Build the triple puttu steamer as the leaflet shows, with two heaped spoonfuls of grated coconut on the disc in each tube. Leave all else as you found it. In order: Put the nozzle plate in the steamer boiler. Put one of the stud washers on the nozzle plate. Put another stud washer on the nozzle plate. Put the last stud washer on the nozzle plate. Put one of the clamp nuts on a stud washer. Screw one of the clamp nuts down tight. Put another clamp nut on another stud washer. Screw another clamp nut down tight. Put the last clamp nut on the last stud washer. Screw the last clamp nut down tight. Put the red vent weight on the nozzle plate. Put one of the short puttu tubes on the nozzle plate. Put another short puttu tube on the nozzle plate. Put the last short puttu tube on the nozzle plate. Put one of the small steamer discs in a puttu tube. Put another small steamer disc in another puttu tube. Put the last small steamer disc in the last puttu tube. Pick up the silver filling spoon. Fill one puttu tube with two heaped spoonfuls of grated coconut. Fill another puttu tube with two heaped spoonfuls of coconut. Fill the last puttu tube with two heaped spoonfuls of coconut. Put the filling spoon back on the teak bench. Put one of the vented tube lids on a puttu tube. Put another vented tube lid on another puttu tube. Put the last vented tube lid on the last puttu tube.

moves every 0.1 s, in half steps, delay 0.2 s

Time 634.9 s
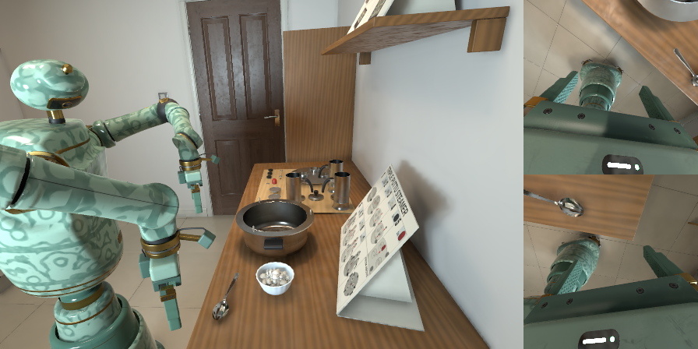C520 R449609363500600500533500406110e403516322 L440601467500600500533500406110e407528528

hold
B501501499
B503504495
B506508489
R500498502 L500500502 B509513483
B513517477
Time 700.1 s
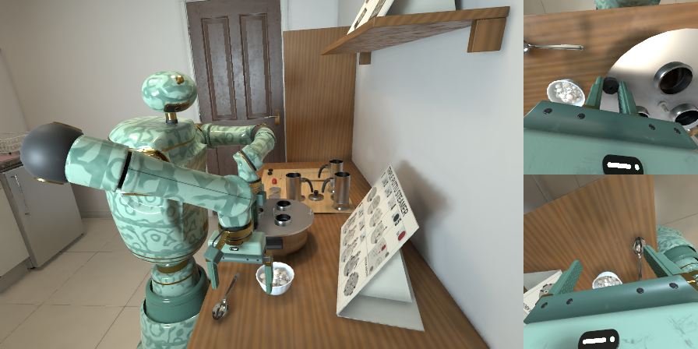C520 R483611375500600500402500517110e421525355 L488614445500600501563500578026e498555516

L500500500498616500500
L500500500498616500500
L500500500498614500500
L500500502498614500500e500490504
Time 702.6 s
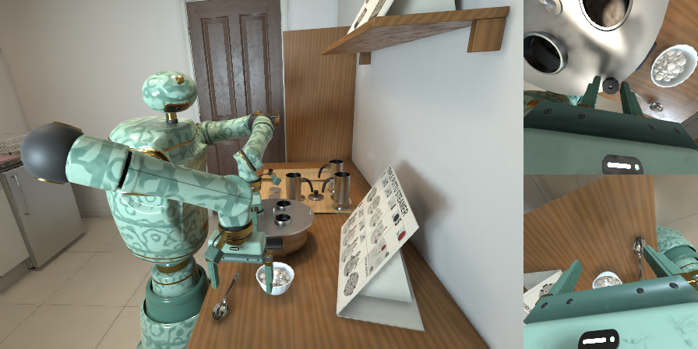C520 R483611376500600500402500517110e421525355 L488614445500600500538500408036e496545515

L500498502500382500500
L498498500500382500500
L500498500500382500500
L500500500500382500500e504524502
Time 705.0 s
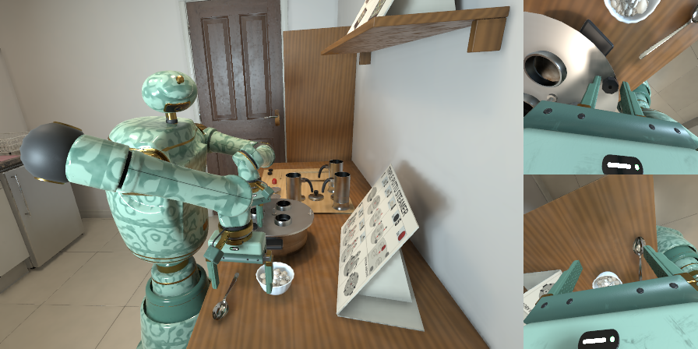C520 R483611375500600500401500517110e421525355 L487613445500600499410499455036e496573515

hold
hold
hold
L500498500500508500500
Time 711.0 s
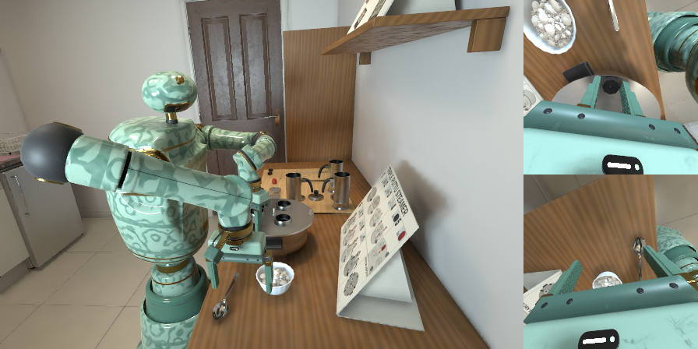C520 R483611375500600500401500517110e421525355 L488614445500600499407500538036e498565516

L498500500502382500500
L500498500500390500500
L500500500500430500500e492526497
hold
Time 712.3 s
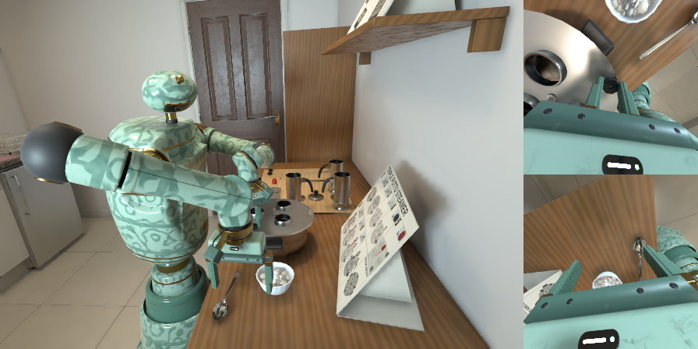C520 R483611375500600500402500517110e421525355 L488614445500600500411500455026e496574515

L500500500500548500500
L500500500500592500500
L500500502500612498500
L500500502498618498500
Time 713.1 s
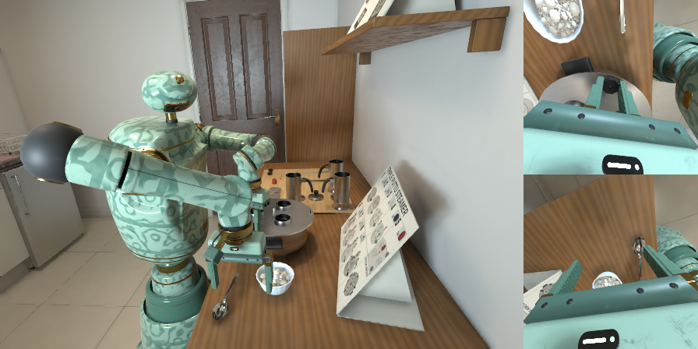C520 R483611376500600500402500517110e421525355 L487614445499600500434499575026e498564516

L502500500498618498500
L502500500496618498500
L502502500496618500500
L502502498496620500500e502484504
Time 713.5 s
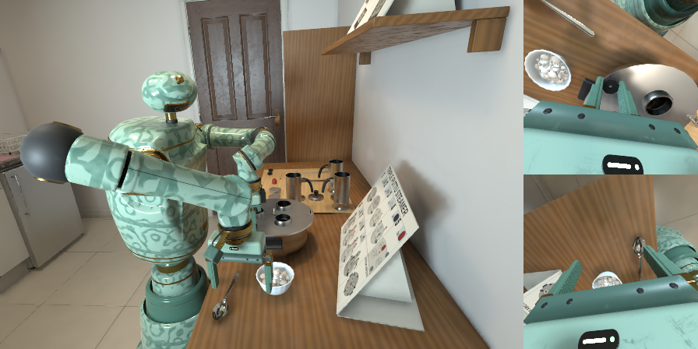C520 R483611376500600500401500517110e421525355 L487614445500600501504499600026e498557516

L502502498496618500500
L500502498496618500500
L500502498496618500500
L500502498496620502500
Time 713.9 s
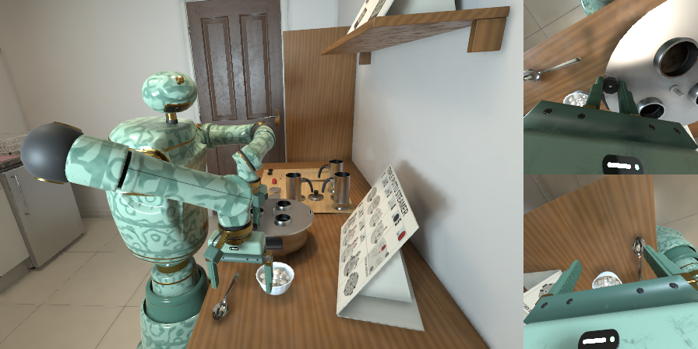C520 R483611376500600500401500517110e421525355 L487614445500600501579499561026e498553515

L500502498498620502500
L500502498498620502500
L498502498498618502500e498492498
L498502498498618502500
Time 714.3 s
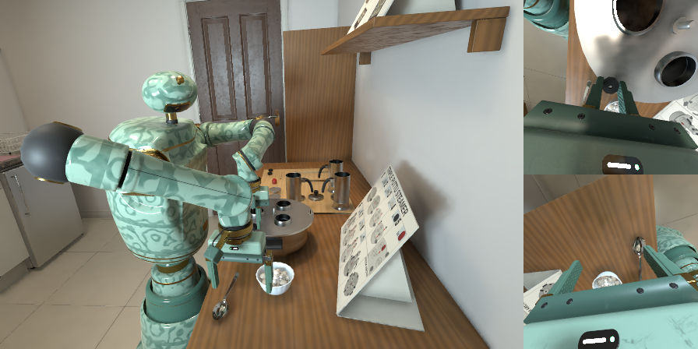C520 R483611376500600500401500517110e421525355 L488614445500600500598500478026e497548515

L498502498498618502500
L498502498498618500500
L498502498498620500500
L496502500498620500500
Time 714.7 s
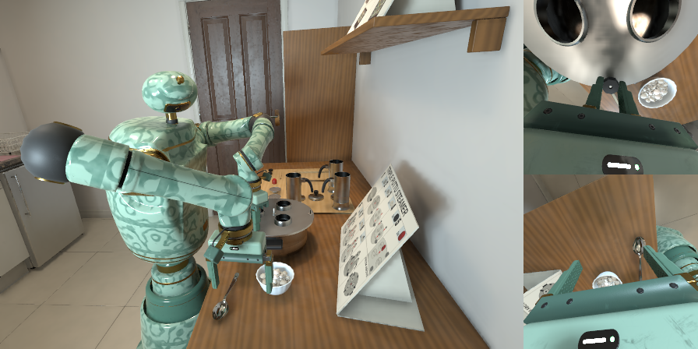C520 R483611376500600500402500517110e421525355 L488614445500600500546500411026e496545515

L496502500498618500500
L496502500498610502510
L496502500498570502500
L498502500498526500500
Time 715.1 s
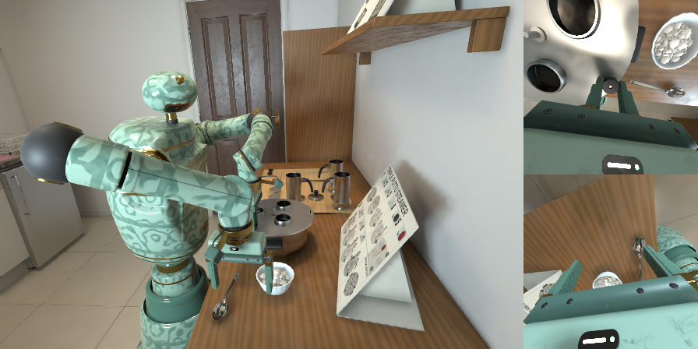C520 R483611375500600500402500517110e421525355 L488614445500600500457500410036e495542514

hold
hold
hold
L498500500500452502500e504512502
L498500500500404502500
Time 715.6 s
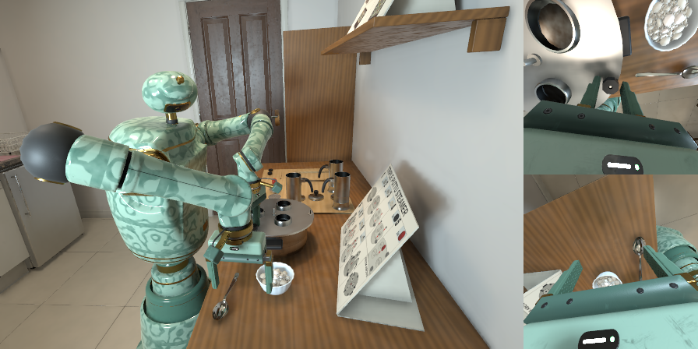C520 R483611375500600500402500517110e421525355 L488614445500600500453500412036e495542514

L500498500500384500500
L500498502502384500500
L498500502502382500500e504516502
L500500500500382500500
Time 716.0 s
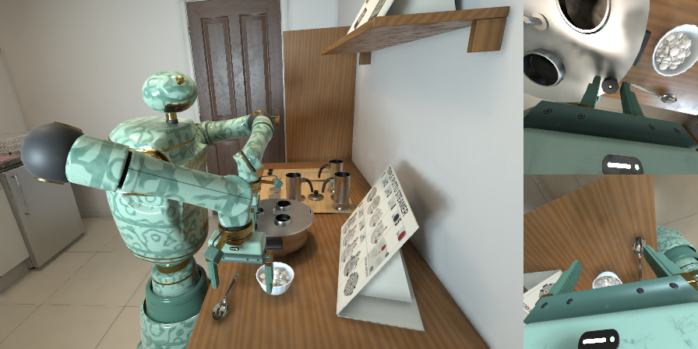C520 R483611376500600500402500517110e421525355 L488614445500600500517500401036e496544515

L500498500500382500500
L500498500500384500500
L498500500500384500500
L498500502500382500500e504522500
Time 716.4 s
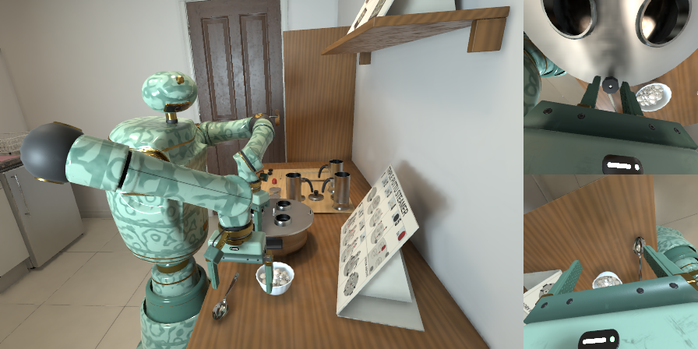C520 R483611375500600500401500517110e421525355 L488614445500600500591500459036e497547515

L500498502500382500500
L500500500500384500500
L498500500502382500500
L498500500502384502500e502526500
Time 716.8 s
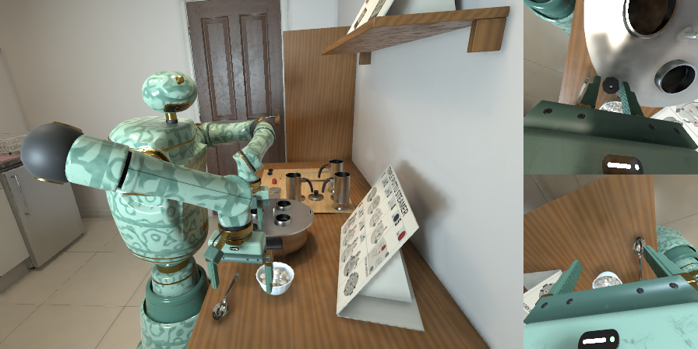C520 R483611376500600500401500517110e421525355 L488614445500600499594500533036e498552516

L500498500500384500500
L500500502500382500500
L498498500500382500500
L498498500502382500500
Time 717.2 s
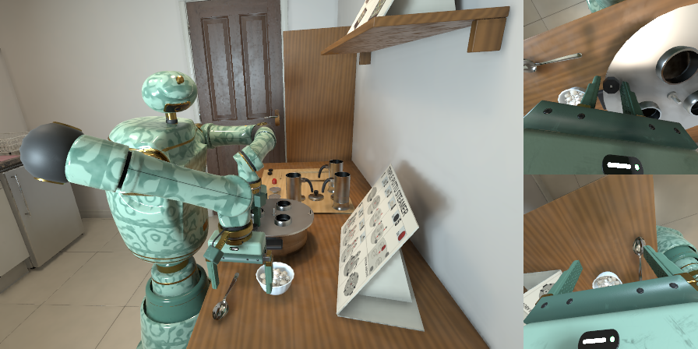C520 R483611376500600500401500517110e421525355 L488614445500600500526501597036e498557516

L500500500502384500500e498532498
L500500500500384500500
L500500500500382500500
L500498500500382500500
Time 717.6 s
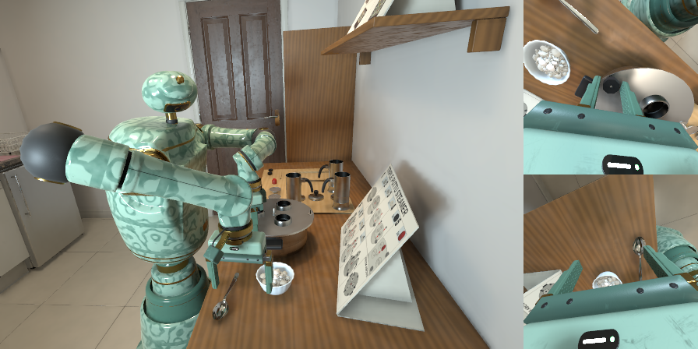C520 R483611375500600500401500517110e421525355 L488614445500600500443500582036e498563516

L498500500500382502500
L498500502500384502500
L500500502502382500500
L500498500502390500500
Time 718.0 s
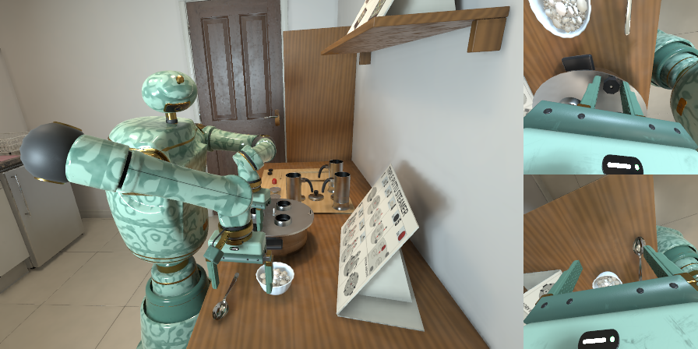C520 R483611375500600500401500517110e421525355 L488614445500600499401500510036e497569516

L498498500500430500500
L500500500500474500500
L500500502
hold
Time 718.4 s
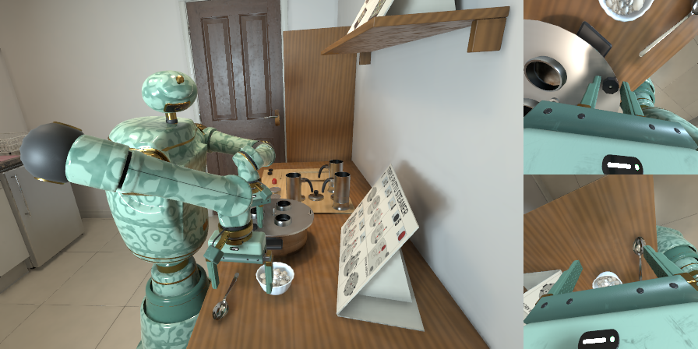C520 R483611375500600500402500517110e421525355 L487614445500600500409500459036e496572515

L500498500500500500464
hold
hold
hold
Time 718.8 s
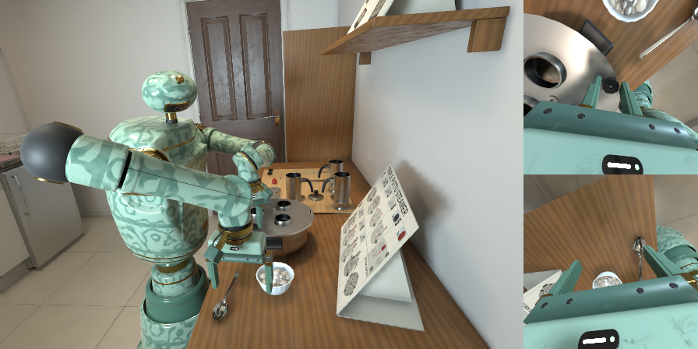C520 R483611376500600500401500517110e421525355 L488614445500600500409500458026e496572515

L498500500500508500500e500506500
L498500500500548500500e502496500
L498500500500592500500
L498500500498614500500
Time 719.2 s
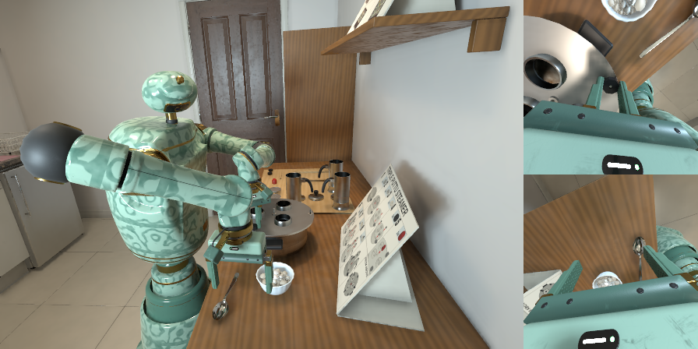C520 R483611376500600500402500517110e421525355 L488614445500600500402500480026e497572515

L500500500498618500500
L500500500498618498500
L500500500498618498500
L500500500498618498500
